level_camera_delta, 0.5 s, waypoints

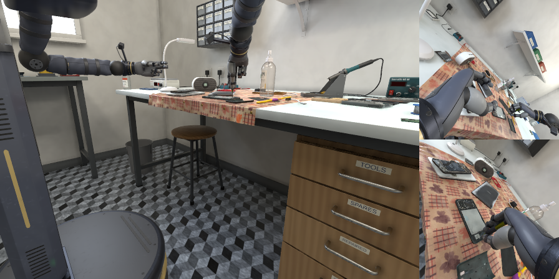R 90 39 864, 0 99 14, 6 -14 99, 3, tips 15 38 124, 24 56 125, 6 56 125, -10 42 56, -22 42 51. L -229 -49 1072, 85 0 -53, -53 0 -85, 35, tips 15 -22 124, 24 -72 125, 6 -72 125, -10 -40 66, -22 -39 59. Base. Camera 856, 0 29 96, 100 0 0

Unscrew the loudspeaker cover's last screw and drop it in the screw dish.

R503509499499458500497t502518493i498492497m500493497r500499500l501499501 L501501501500500500499t500499500i500500500m500500500r500500500l500500499 B500500500
